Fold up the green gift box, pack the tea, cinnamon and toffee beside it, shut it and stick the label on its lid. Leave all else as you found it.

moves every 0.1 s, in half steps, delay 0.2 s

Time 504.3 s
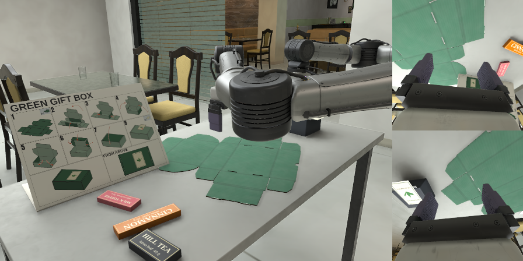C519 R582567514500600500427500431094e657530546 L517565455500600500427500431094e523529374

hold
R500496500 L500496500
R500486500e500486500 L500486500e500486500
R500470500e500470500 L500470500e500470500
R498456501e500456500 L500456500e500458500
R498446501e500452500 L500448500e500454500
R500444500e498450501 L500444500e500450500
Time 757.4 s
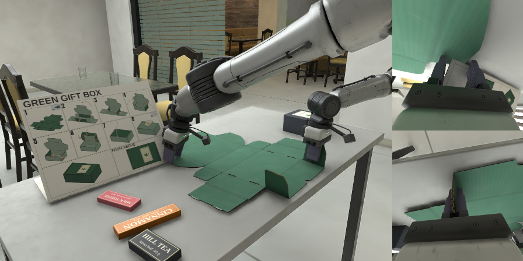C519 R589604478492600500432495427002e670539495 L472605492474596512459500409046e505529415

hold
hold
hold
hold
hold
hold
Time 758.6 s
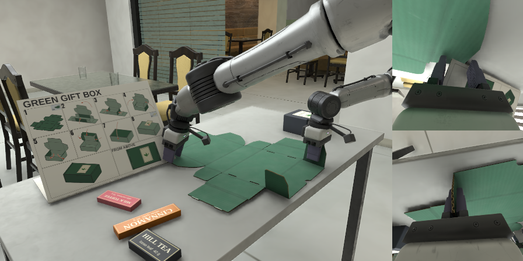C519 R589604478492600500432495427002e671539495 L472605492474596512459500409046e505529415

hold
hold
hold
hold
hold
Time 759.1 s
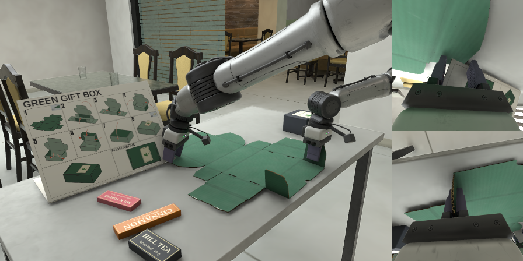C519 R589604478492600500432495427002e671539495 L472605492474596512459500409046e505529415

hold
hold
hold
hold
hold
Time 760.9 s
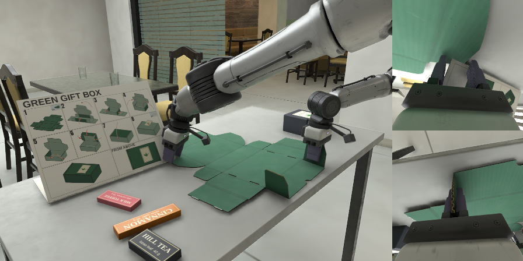C519 R589604478493600500432495427002e670539495 L472605492474596512459500409046e505529415

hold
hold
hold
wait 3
R539512501
hold
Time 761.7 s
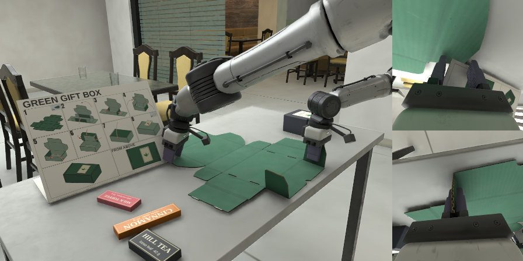C519 R589604478493600500432495427002e671539495 L472605492474596512459500409046e505529415

hold
hold
hold
hold
hold
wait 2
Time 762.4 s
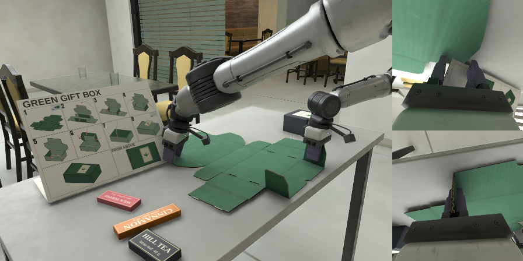C519 R589604478492600500432495427002e671539495 L472605492474596512459500409046e505529415

hold
hold
hold
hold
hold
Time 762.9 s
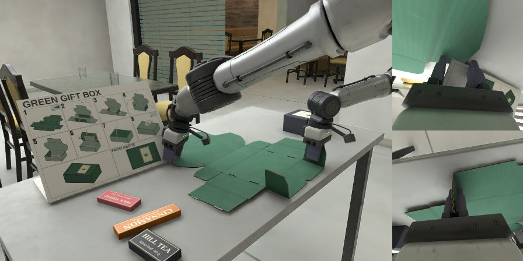C519 R589604479492600500432495427002e671539495 L472605492474596512458500409046e505529415

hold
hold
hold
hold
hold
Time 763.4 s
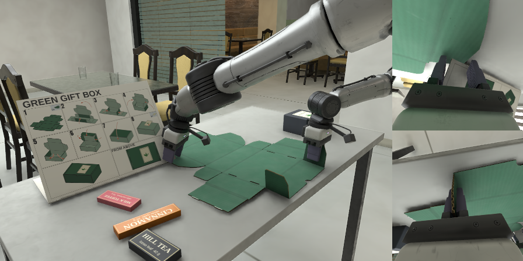C519 R589604478493600500432495427002e671539495 L472605492474596512458500409046e505529415

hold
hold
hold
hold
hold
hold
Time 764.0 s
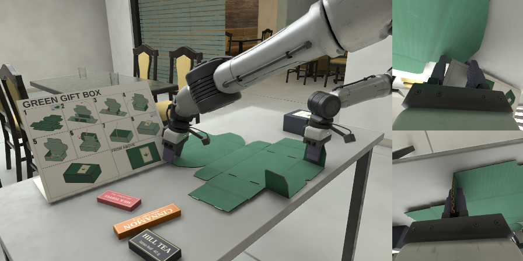C519 R589604478493600500432495427002e671539495 L472605492474596512458500409046e505529415

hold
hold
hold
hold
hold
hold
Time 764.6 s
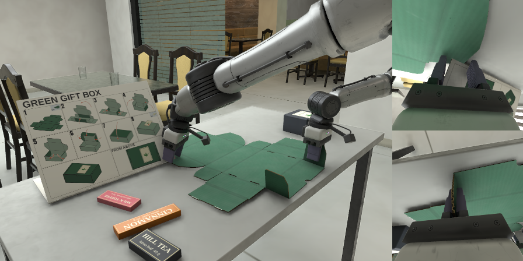C519 R589604479492600500432495427002e671539495 L472605492474596512458500409046e505529415

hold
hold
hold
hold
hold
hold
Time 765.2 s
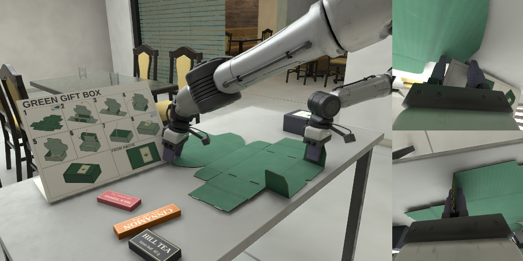C519 R589604478493600500432495427002e671539495 L472605492474596512458500409046e505529415

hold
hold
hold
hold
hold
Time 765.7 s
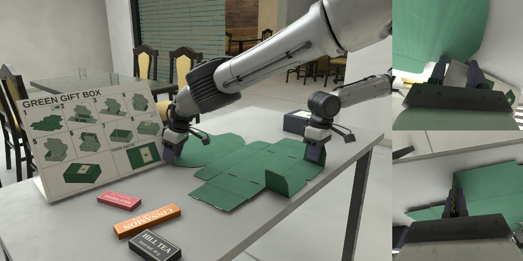C519 R589604478493600500432495427002e671539495 L472605492474596512458500409046e505529415

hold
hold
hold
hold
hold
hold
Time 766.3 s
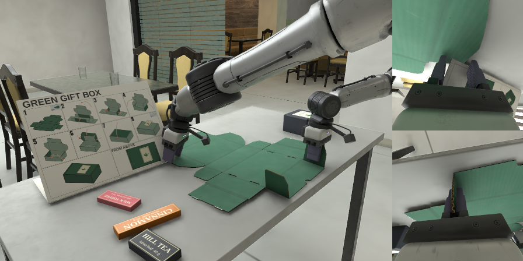C519 R589604478493600500432495427002e671539495 L472605492474596512458500409046e505529415

R538512503
R540512507
R540512510500504483500
R542512511
R542510511502504484500
R542512511502504484500
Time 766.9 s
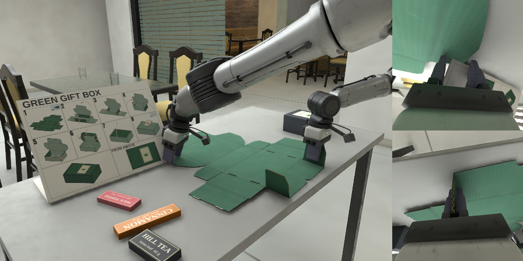C519 R589604480492600500432494427002e671539495 L472605492474596512459500409046e505529415

R543512509
hold
hold
hold
R540512500
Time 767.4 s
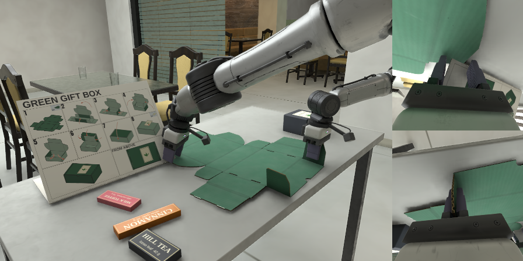C519 R590604481492600500433495426002e672538495 L472605493474596512458500409045e505529415

hold
hold
hold
hold
R539512501500506483500
hold
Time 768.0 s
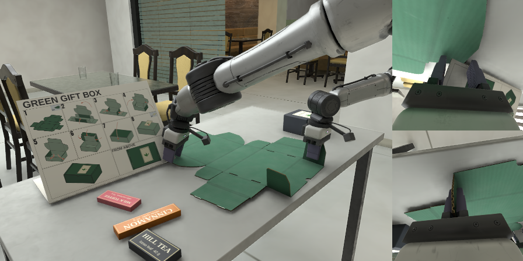C519 R590604481492600500433495426002e672538495 L472605493474596512458500409045e505529415

hold
hold
R540512500
hold
hold
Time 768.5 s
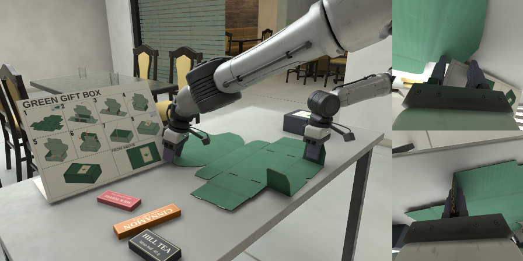C519 R590604481492600500433495426002e672538495 L472605492474596512458500409045e505529415

hold
hold
hold
hold
hold
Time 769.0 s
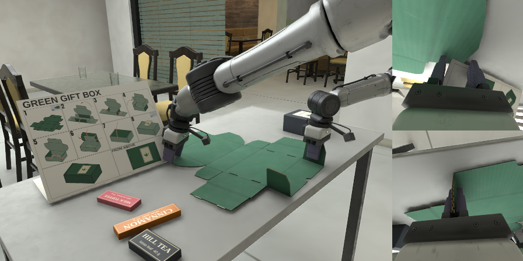C519 R590604481492600500433495426002e672538495 L472605493474596512458500409045e505529415

hold
hold
hold
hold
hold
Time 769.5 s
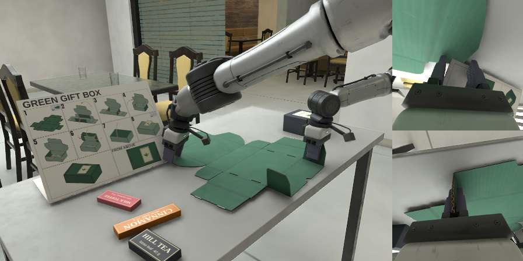C519 R590604481492600500433495426002e672538495 L472605492474596512458500409045e505529415

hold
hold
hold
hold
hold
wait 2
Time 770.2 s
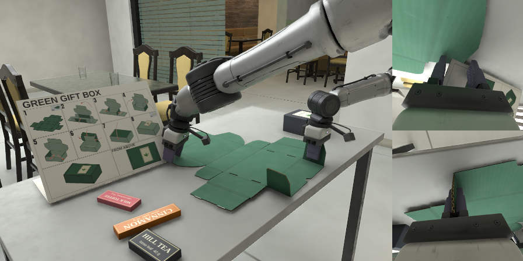C519 R590604481492600500433495426002e672538495 L472605492474596512458500409045e505529415

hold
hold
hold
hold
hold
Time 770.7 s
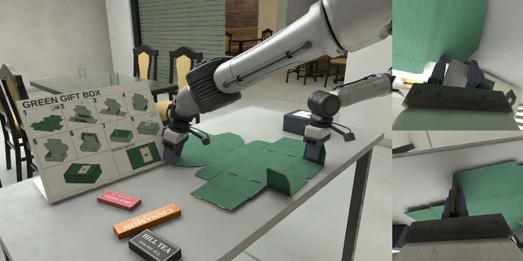C519 R590604481492600500433495426002e672538495 L472605492474596512458500409045e505529415

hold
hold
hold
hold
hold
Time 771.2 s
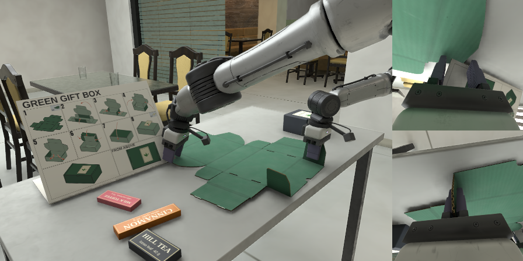C519 R590604481492600500433495426002e672538495 L472605492474596512458500409045e505529415

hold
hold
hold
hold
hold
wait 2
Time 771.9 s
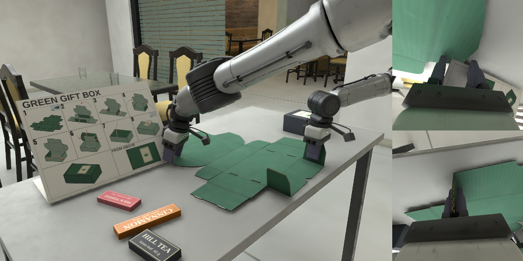C519 R590604481492600500433495426002e672538495 L472605492474596512458500409045e505529415

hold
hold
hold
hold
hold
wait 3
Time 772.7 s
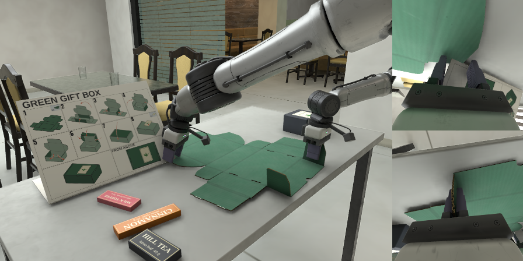C519 R590604481492600500433495426002e672538495 L472605492474596512458500409045e505529415

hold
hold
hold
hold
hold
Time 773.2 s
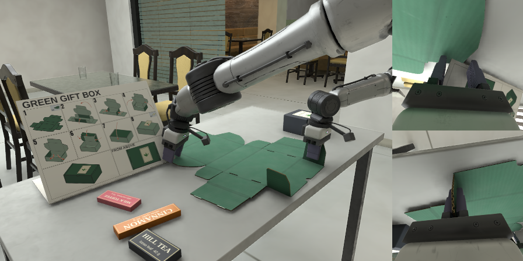C519 R590604481492600500433495426002e672538495 L472605492474596512458500409045e505529415

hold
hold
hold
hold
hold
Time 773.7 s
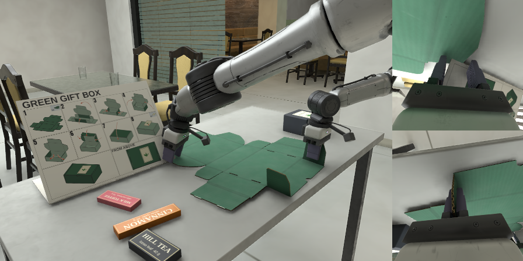C519 R590604481492600500433495426002e672538495 L472605492474596512458500409045e505529415

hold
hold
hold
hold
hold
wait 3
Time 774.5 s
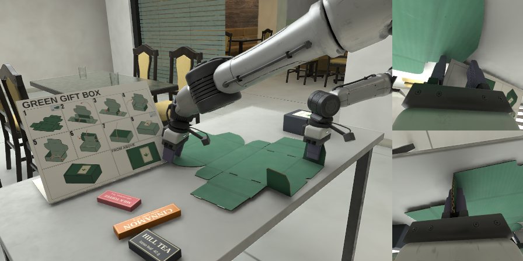C519 R590604481492600500433495426002e672538495 L472605492474596512457500410045e505529415

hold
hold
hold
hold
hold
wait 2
